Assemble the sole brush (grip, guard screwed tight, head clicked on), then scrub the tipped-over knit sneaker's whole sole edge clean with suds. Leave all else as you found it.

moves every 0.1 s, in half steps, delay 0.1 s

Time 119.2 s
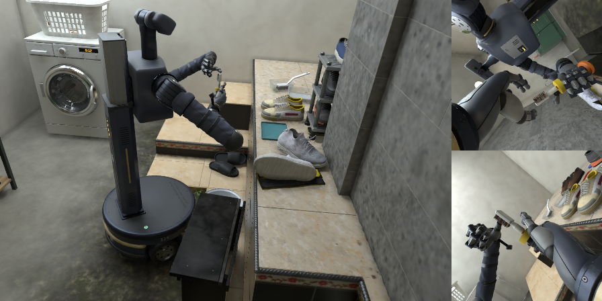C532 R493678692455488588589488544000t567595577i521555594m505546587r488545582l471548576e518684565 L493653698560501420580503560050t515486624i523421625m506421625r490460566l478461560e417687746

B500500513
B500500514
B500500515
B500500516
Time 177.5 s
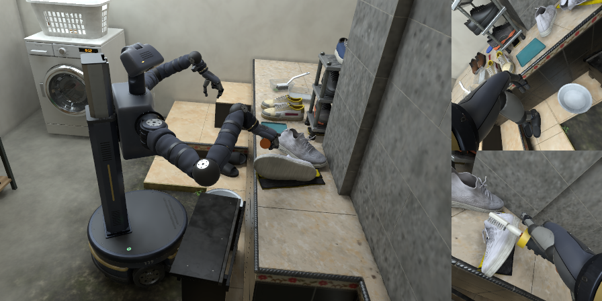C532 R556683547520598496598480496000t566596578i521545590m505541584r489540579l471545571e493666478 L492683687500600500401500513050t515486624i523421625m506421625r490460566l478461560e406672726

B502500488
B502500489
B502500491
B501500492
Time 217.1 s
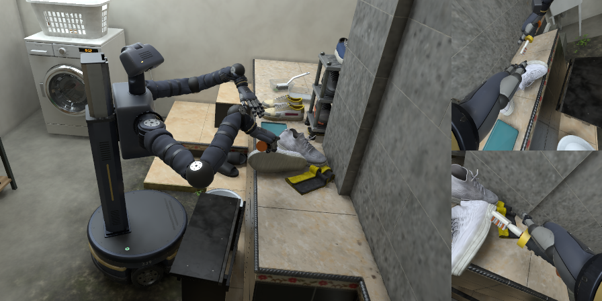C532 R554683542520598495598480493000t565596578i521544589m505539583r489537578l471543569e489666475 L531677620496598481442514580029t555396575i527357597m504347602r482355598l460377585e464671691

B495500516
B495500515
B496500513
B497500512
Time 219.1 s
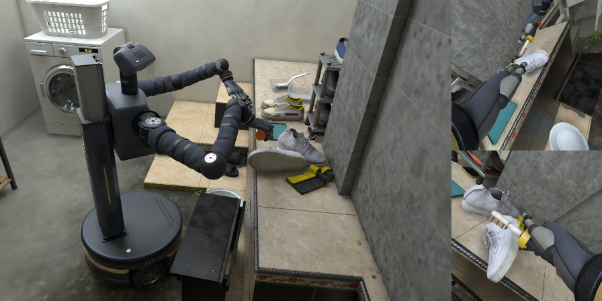C532 R552683565520598499597480510000t565596578i521544589m505539583r489537578l471543569e499666488 L517677638500598480429514570029t555396575i527357597m504347602r482355598l460377585e439671697

B495500515
B496500513
B497500511
B497500509
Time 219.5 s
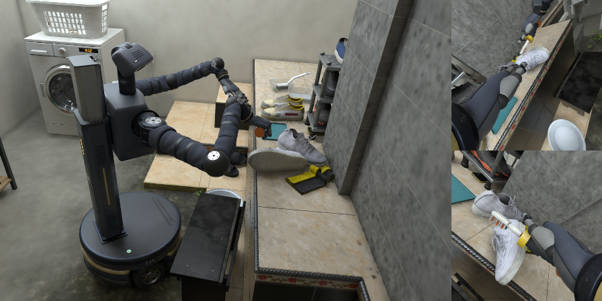C532 R551683571520598500597480514000t565596578i521544589m505539583r489537578l471543569e502666492 L513677642501598480426514566029t555396575i527357597m504347602r482355598l460377585e432671698

B498500507
B499500504
hold
B499500501
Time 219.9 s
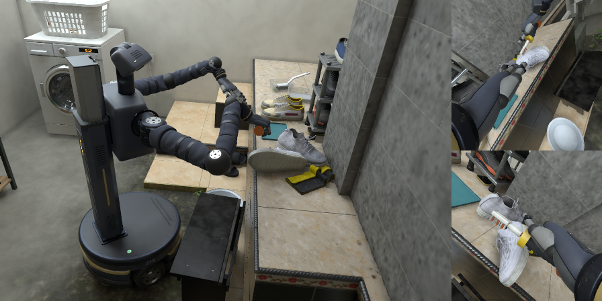C532 R551683575520598500597480516000t565596578i521544589m505539583r489537578l471543569e503666494 L511677645501598480425514565029t555396575i527357597m504347602r482355598l460377585e429671698

B499500504
B498500507
B497500509
B496500511
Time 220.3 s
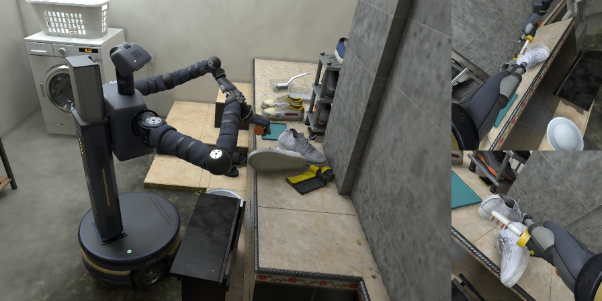C532 R550683576520598500596480517000t565596578i521544589m505539583r489537578l471543569e503666495 L509677646501598480424514564029t555396575i527357597m504347602r482355598l460377585e427671698

B496500514
B496500516
B495500516
B495500516
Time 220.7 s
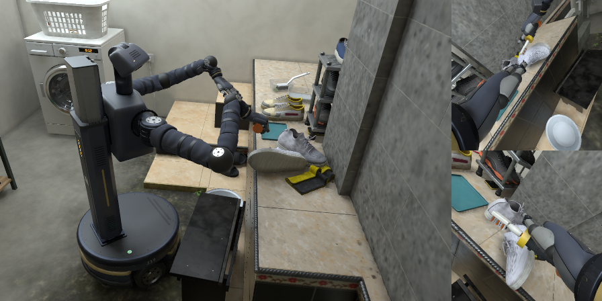C532 R549683581520598501596480521000t565596578i521544589m505539583r489537578l471543569e505666499 L505677649502598481422514561029t555396575i527357597m504347602r482355598l460377585e421671699

B495500516
B495500517
B495500516
B495500514
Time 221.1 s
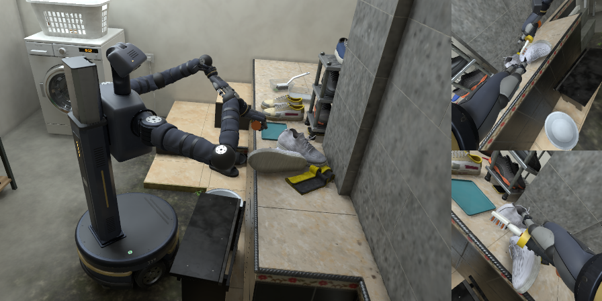C532 R547683588520598502595480526000t565596578i521544589m505539583r489537578l471543569e507666503 L500677654503598481419514557029t555396575i527357597m504347602r482355598l460377585e413671699

B496500512
B497500511
B497500509
B498500506
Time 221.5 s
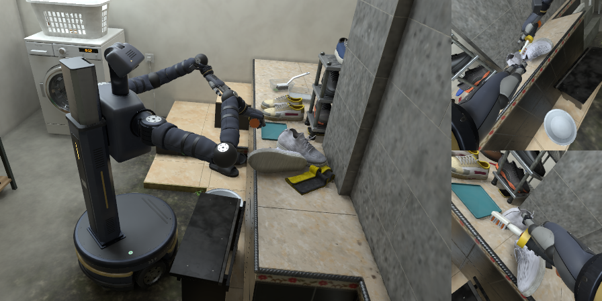C532 R545683593520598503593480530000t565596578i521544589m505539583r489537578l471543569e509666507 L496677657504598481417514554029t555396575i527357597m504347602r482355598l460377585e407671699

B499500503
hold
B499500502
B499500505
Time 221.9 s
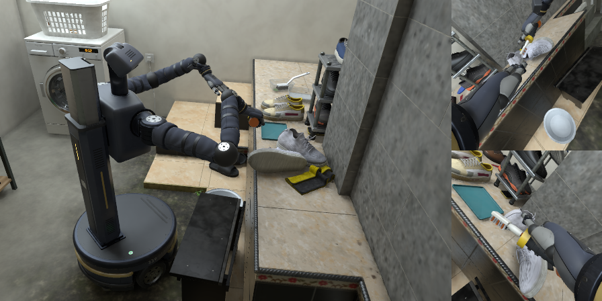C532 R544683595520598503593480531000t565596578i521544589m505539583r489537578l471543569e509666508 L494677658504598481416514552029t555396575i527357597m504347602r482355598l460377585e405671699

B498500508
B497500510
B496500512
B496500514
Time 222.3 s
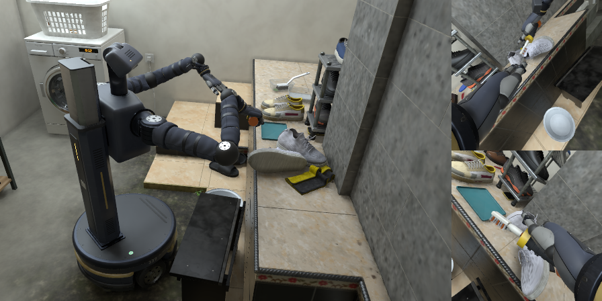C532 R543683597520598504592480533000t565596578i521544589m505539583r489537578l471543569e510666510 L492677659504598481415514551029t555396575i527357597m504347602r482355598l460377585e402671698

B495500516
B495500517
B495500517
B495500516
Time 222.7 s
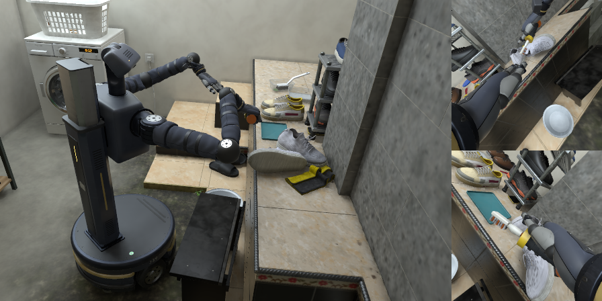C532 R541683603520598505591480537000t565596578i521544589m505539583r489537578l471543569e512666514 L486677663505598481413514547029t555396575i527357597m504347602r482355598l460377585e395671697

B495500516
B495500515
B496500513
B497500511
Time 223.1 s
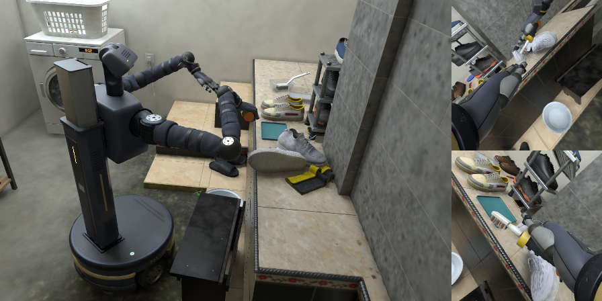C532 R538683609519598506589480541000t565596578i521544589m505539583r489537578l471543569e513666519 L480677666506598481410514542029t555396575i527357597m504347602r482355598l460377585e387671696

B497500509
B497500507
B498500504
hold
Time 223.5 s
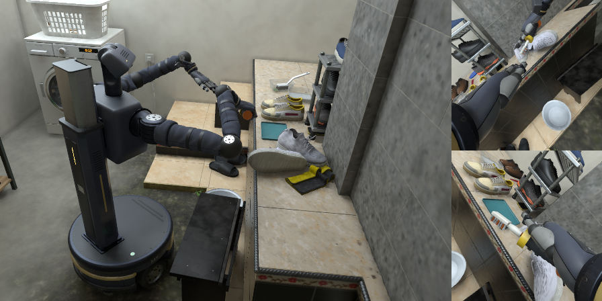C532 R536683613519598506588480544000t565596578i521544589m505539583r489537578l471543569e513666522 L477677668507598482409514540029t555396575i527357597m504347602r482355598l460377585e383671695

hold
hold
hold
hold
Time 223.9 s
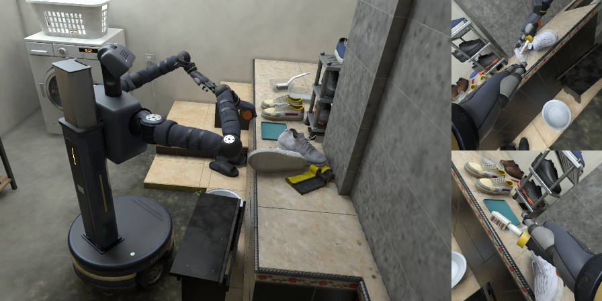C532 R535683613519598506588480544000t565596578i521544589m505539583r489537578l471543569e513666522 L477677668507598482409514540029t555396575i527357597m504347602r482355598l460377585e382671695

B500500501
B501500502
B502500503
B503500504
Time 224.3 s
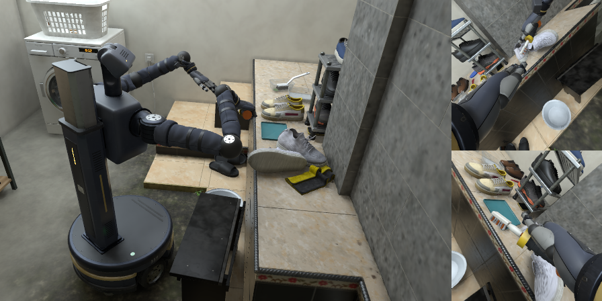C532 R535683613519598506587480544000t565596578i521544589m505539583r489537578l471543569e514666522 L476677668507598482409514539029t555396575i527357597m504347602r482355598l460377585e382671695

B504500505
B504500506
B505500507
B505500507
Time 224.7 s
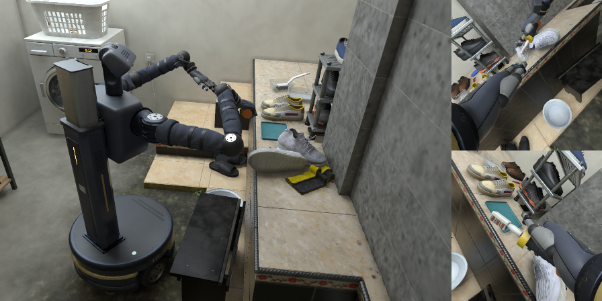C532 R536683617519598506587480545000t565596578i521544589m505539583r489537578l471543569e515666525 L476677671507598482409514538029t555396575i527357597m504347602r482355598l460377585e381671697

B506500508
B507500509
B508500510
B508500511
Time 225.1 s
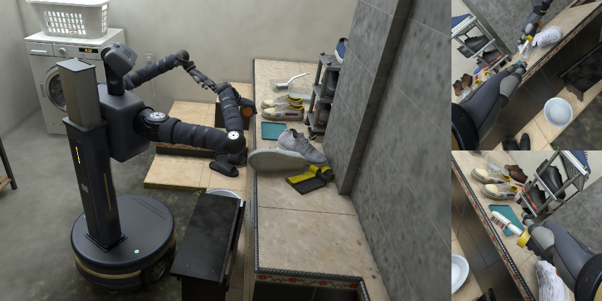C532 R536683623519598507586480548000t565596578i521544589m505539583r489537578l471543569e518666531 L475677675507598482408514536029t555396575i527357597m504347602r482355598l460377585e380671699

B508500512
B509500512
B509500513
B510500513
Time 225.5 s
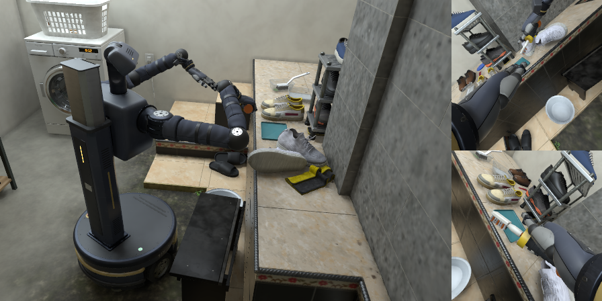C532 R537683631519598508584480551000t565596578i521544589m505539583r489537578l471543569e522666539 L474677681508598482406514533029t555396575i527357597m504347602r482355598l460377585e378671701

B510500514
B510500514
B510500514
B511500514
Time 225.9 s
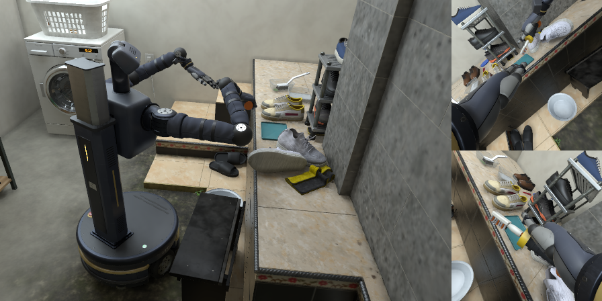C532 R537683641518598508582480554000t565596578i521544589m505539583r489537578l471543569e525666548 L472677689509598482405514529029t555396575i527357597m504347602r482355598l460377585e375671705

B511500515
B511500515
B511500515
B511500515
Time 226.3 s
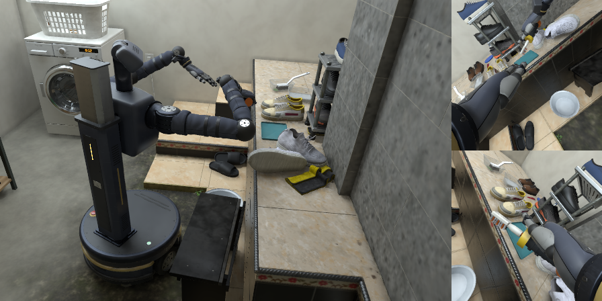C532 R536683651518598509579480558000t565596578i521544589m505539583r489537578l471543569e529666558 L469677696510598483404514524029t555396575i527357597m504347602r482355598l460377585e372671708

B511500515
B510500514
B510500514
B510500514
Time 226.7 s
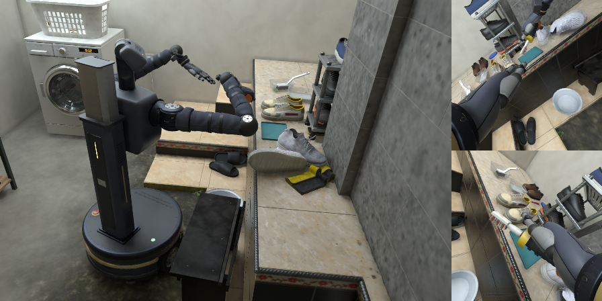C532 R535683662518598510577480561000t565596578i521544589m505539583r489537578l471543569e533666569 L466677704510598483403514520029t555396575i527357597m504347602r482355598l460377585e369671711

B510500514
B510500513
B509500512
B508500511
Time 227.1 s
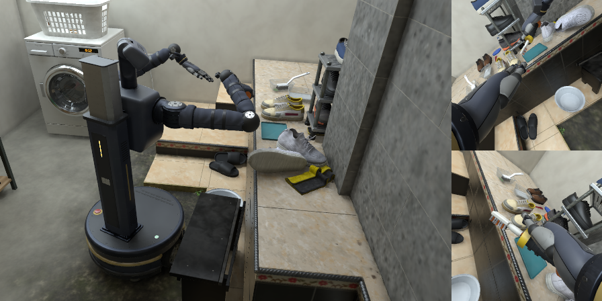C532 R534683672517598511574480564000t565596578i521544589m505539583r489537578l471543569e535666578 L464677711511598484402514516029t555396575i527357597m504347602r482355598l460377585e366671714

B508500511
B508500510
B507500509
B506500508
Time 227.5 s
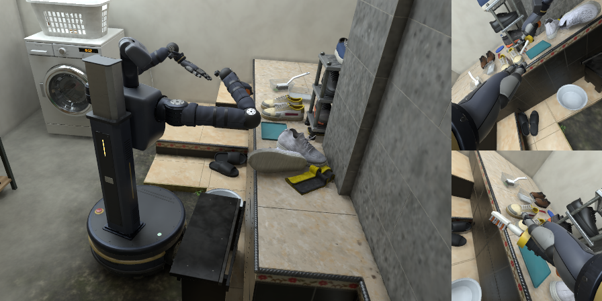C532 R533683680517598511572480567000t565596578i521544589m505539583r489537578l471543569e537666586 L461677716512598484402514513029t555396575i527357597m504347602r482355598l460377585e363671716

B505500508
B505500507
B504500506
B504500505
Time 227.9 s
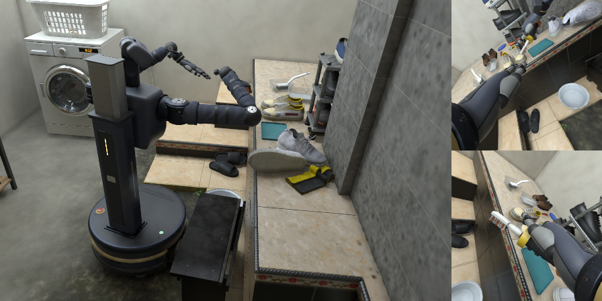C532 R532683685517598512570480568000t565596578i521544589m505539583r489537578l471543569e538666592 L459677720512598484401514511029t555396575i527357597m504347602r482355598l460377585e361671718

B503500504
hold
B501500501
hold
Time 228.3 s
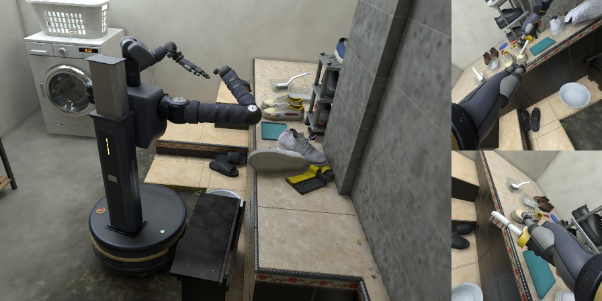C532 R531683688516598512569480569000t565596578i521544589m505539583r489537578l471543569e539666595 L458677722512598484401514509029t555396575i527357597m504347602r482355598l460377585e360671718

B501500501
hold
B502500502
B503500504
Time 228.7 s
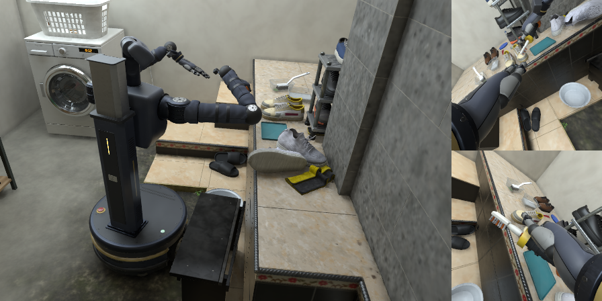C532 R531683689516598512569480569000t565596578i521544589m505539583r489537578l471543569e539666595 L458677722512598485401514509029t555396575i527357597m504347602r482355598l460377585e360671719

B503500505
B504500506
B505500507
B505500508
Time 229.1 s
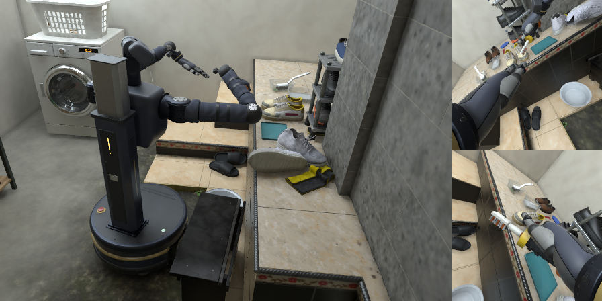C532 R530683692516598512568480570000t565596578i521544589m505539583r489537578l471543569e539666599 L457677724512598485401514508029t555396575i527357597m504347602r482355598l460377585e359671719

B506500508
B507500509
B508500510
B508500511
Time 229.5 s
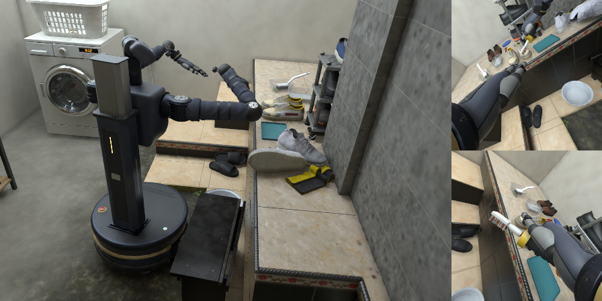C532 R529683697516598513567480572000t565596578i521544589m505539583r489537578l471543569e540666605 L455677728513598485401514505029t555396575i527357597m504347602r482355598l460377585e357671721

B508500512
B509500512
B509500513
B509500513
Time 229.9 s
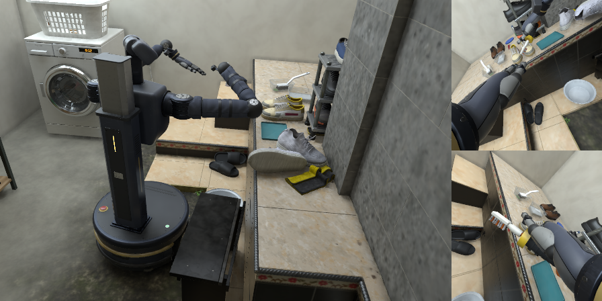C532 R527683705515598513564480574000t565596578i521544589m505539583r489537578l471543569e541666613 L451677734513598486401514502029t555396575i527357597m504347602r482355598l460377585e354671723

B510500514
B511500514
B511500514
B511500514
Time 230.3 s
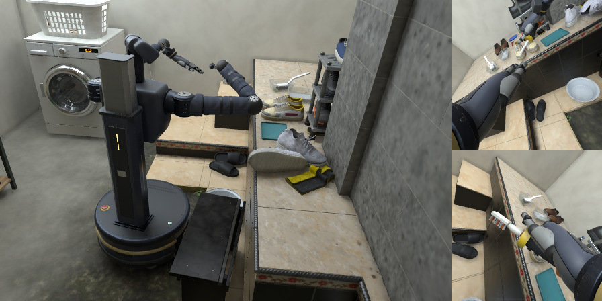C532 R524683715515598514561480577000t565596578i521544589m505539583r489537578l471543569e542666623 L447677740514598486401514498029t555396575i527357597m504347602r482355598l460377585e350671725

B511500515
B510500515
B510500515
B511500515
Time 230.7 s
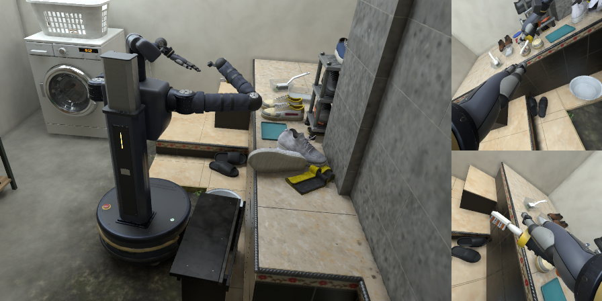C532 R520683725514598514557480579000t565596578i521544589m505539583r489537578l471543569e542666634 L442677747514598487401514493029t555396575i527357597m504347602r482355598l460377585e346671727

B511500515
B511500515
B510500514
B510500514
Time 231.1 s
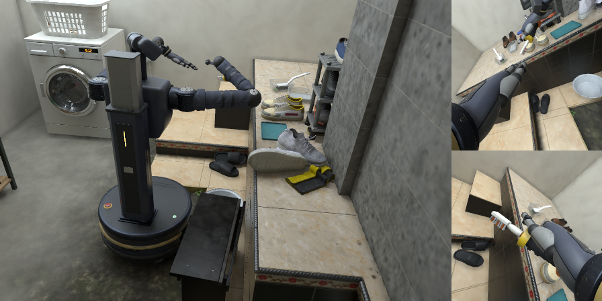C532 R516683735514598515554480582000t565596578i521544589m505539583r489537578l471543569e542666645 L437677753515598487402514489029t555396575i527357597m504347602r482355598l460377585e342671729

B510500513
B510500513
B509500512
B508500512
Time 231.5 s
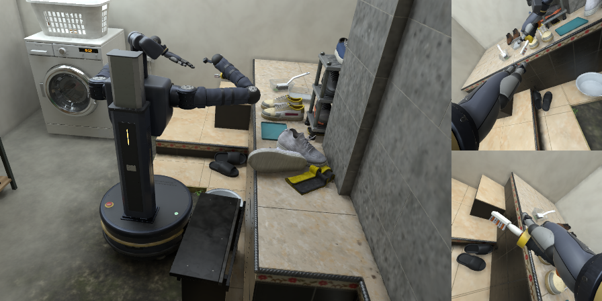C532 R512683743513598515550480584000t565596578i521544589m505539583r489537578l471543569e542666655 L433677759516598488402514485029t555396575i527357597m504347602r482355598l460377585e339671731

B508500511
B508500510
B507500509
B506500508
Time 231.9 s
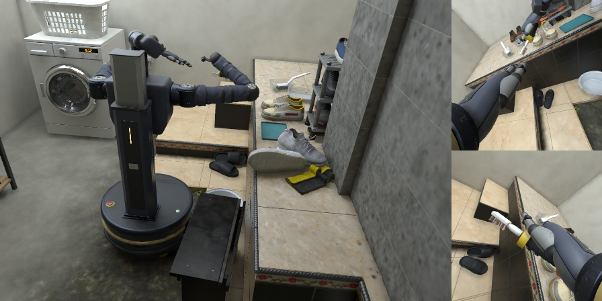C532 R508683751513598516548480586000t565596578i521544589m505539583r489537578l471543569e541666663 L428677763516598489403514482029t555396575i527357597m504347602r482355598l460377585e335671732

B506500508
B505500507
B504500506
B503500504
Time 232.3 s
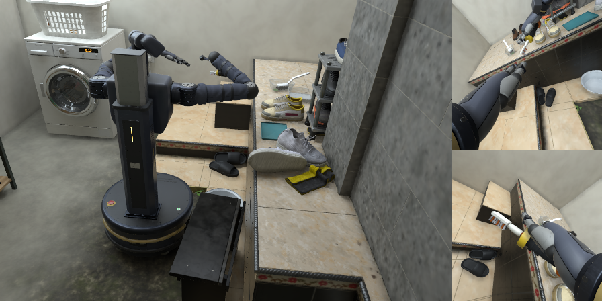C532 R505683756512598516545480587000t565596578i521544589m505539583r489537578l471543569e540666669 L425677766516598489403514479029t555396575i527357597m504347602r482355598l460377585e333671733

B503500504
hold
B502500502
hold
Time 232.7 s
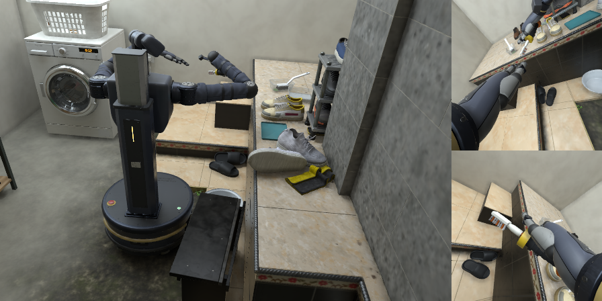C532 R504683758512598516544480587000t565596578i521544589m505539583r489537578l471543569e540666672 L424677768516598489403514478029t555396575i527357597m504347602r482355598l460377585e332671734

hold
B501500501
B502500503
B503500504
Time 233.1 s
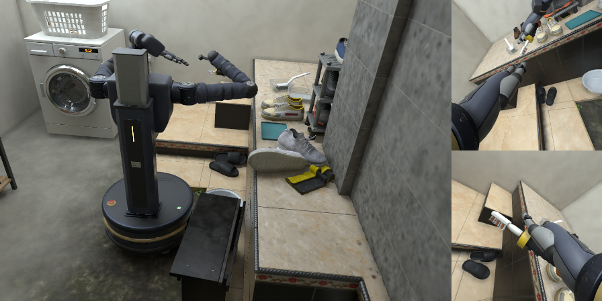C532 R503683759512598516544480587000t565596578i521544589m505539583r489537578l471543569e540666673 L423677768516598489403514478029t555396575i527357597m504347602r482355598l460377585e332671734

B504500506
B505500507
B506500508
B506500509
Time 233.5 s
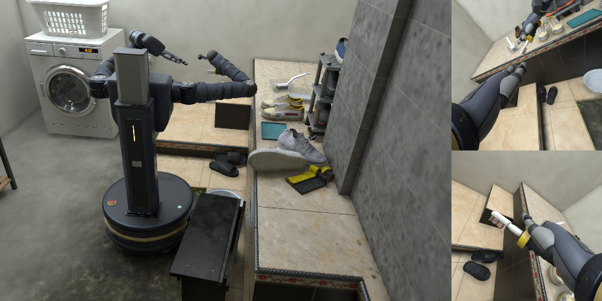C532 R502683762512598517543480588000t565596578i521544589m505539583r489537578l471543569e539666677 L421677770516598489404514476029t555396575i527357597m504347602r482355598l460377585e330671734

B507500510
B508500511
B509500512
B509500513
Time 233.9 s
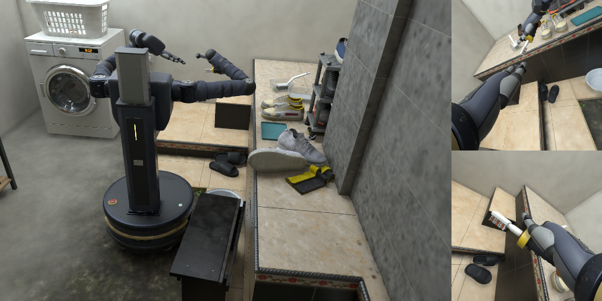C532 R498683768511598517540480589000t565596578i521544589m505539583r489537578l471543569e538666683 L417677773517598490405514473029t555396575i527357597m504347602r482355598l460377585e327671735

B510500513
B510500514
B510500514
B510500515
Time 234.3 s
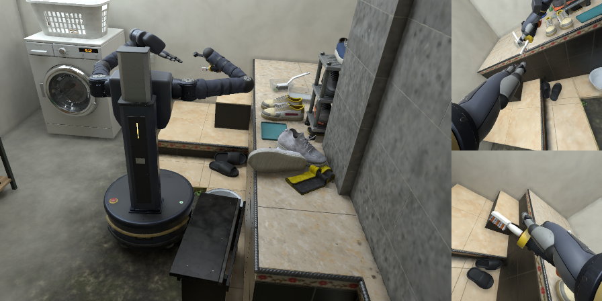C532 R492683776510598517537480591000t565596578i521544589m505539583r489537578l471543569e536666693 L412677778517598491406514470029t555396575i527357597m504347602r482355598l460377585e323671736

B511500515
B511500515
B511500514
B511500514
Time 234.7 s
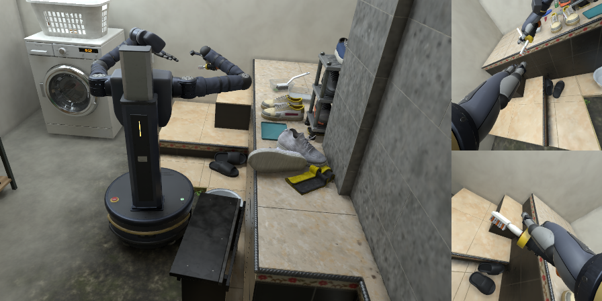C532 R486683784510598518532480592000t565596578i521544589m505539583r489537578l471543569e533666704 L405677783518598491407514465029t555396575i527357597m504347602r482355598l460377585e319671737

B510500514
B510500514
B510500514
B509500513
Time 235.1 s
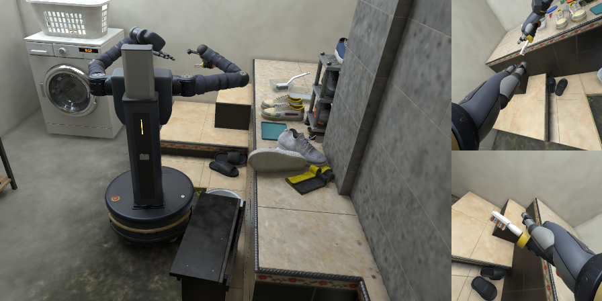C532 R480683792509598518528480594000t565596578i521544589m505539583r489537578l471543569e530666714 L399677787518598492409514462029t555396575i527357597m504347602r482355598l460377585e315671738

B509500512
B508500511
B508500510
B507500509
